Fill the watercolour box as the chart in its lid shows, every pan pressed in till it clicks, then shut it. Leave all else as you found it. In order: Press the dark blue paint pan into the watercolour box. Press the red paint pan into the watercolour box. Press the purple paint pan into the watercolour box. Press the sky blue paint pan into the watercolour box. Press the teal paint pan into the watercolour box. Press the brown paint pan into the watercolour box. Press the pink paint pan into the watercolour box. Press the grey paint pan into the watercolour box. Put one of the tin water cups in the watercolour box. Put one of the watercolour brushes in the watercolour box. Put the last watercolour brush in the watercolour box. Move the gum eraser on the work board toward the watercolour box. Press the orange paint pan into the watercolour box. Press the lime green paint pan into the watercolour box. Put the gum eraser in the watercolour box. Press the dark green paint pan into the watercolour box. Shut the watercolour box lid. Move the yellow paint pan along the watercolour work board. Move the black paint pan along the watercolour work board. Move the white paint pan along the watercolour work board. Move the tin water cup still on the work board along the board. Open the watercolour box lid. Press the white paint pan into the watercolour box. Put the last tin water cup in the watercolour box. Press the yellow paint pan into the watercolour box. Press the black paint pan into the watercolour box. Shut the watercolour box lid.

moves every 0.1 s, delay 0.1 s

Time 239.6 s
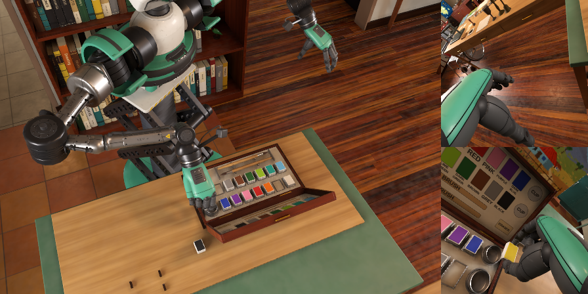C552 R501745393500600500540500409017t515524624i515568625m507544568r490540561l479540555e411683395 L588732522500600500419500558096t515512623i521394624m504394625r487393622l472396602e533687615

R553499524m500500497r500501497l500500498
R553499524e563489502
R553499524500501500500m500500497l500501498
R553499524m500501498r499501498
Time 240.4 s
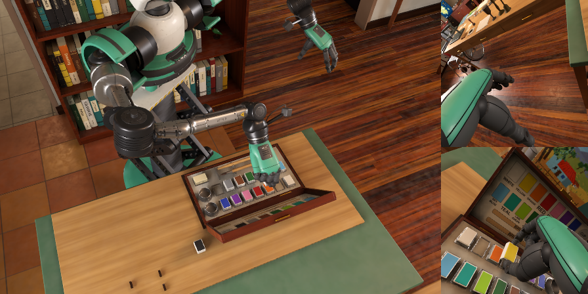C552 R544748413499600500539501408017t515524624i515568625m507545563r490542556l478541551e460681403 L588732522500600500418500558096t515512623i521394624m504394625r487393622l472396602e533686615

R512523505
R502515500
hold
hold
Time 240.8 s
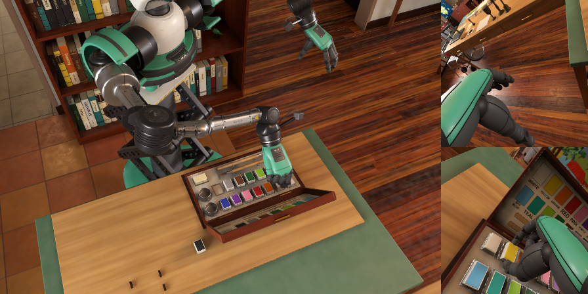C552 R550756415500600500539500408017t515524624i515568625m507545563r490543556l478542551e464684405 L588732522500600500419500558096t515512623i521394624m504394625r487393622l472396602e533686615

hold
R501501498
R502503497500501500500
R501504497
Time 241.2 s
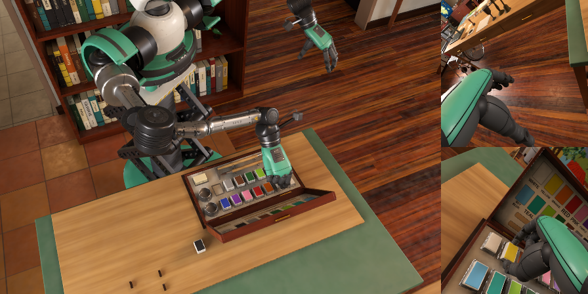C552 R550756415500600500539500408017t515524624i515568625m507545563r490543556l478542551e464685405 L588732522500600500419500558096t515512623i521394624m504394625r487393622l472396602e533686615

R500504499
R500504500
R500503500
R499502500
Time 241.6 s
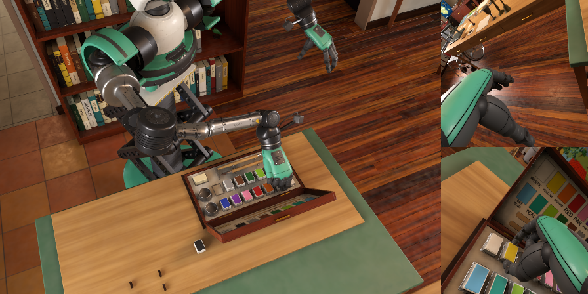C552 R550758415500600500539500408017t515524624i515568625m507545563r490543556l478542551e464686405 L588732522500600500419500558096t515512623i521394624m504394625r487393622l472396602e533686615

hold
R500500500
hold
Rt502517496i502484496
R500500500t502521494i503480494
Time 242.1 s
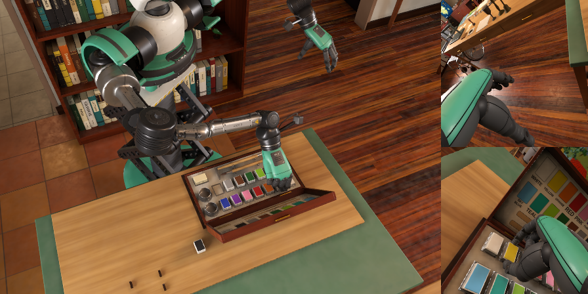C552 R550758414500600500538500408017t515524624i515567625m507545563r490543556l478542551e464686405 L588732522500600500419500558096t515512623i521394624m504394625r487393622l472396602e533686615

R500502500
R500504500t502522494
R500506500
R500508500
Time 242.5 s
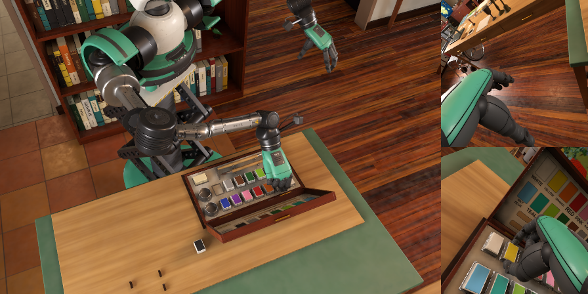C552 R550759414500600500538500408017t515524624i515567625m507545563r490543556l478542551e464686405 L587732522500600500419500558096t515512623i521394624m504394625r487393622l472396602e533686615

R500510500
R499512500
R499514500
R500516500
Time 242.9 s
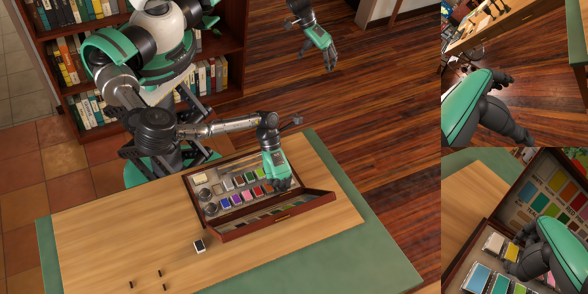C552 R550759415501600500538499408017t514524624i515567625m507545563r490543556l478542551e464687405 L587732522500600500419500558096t515512623i521394624m504394625r487393622l472396602e533686615

R501501499500500501500
hold
R501502499
hold
